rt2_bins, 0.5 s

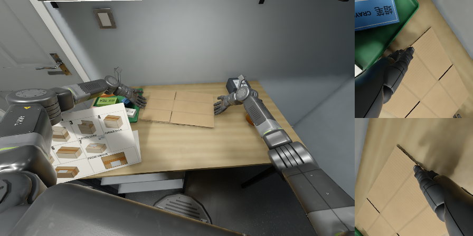R 646 -22 100, 11 94 -31, 41 -33 -85, 30, tips 55 104 74, 26 141 100, 5 156 99, -17 147 95, -40 123 85. L 602 321 103, 29 -93 -24, -34 -34 88, 30, tips 55 -104 74, 27 -144 97, 5 -154 101, -17 -145 97, -40 -123 85. Base. Head 14 52. Camera 66 20 644, 60 15 -79, 24 -97 0

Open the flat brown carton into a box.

0 129 129 172 159 131 129 179 128 128 128 128 128 128 128 126 128 127 127 130 128 128 128 128 130 128 128 128 128 177 128 128 128 128 128 128 127 129 129 128 128 128 128 128 128 128 128 128 128 128
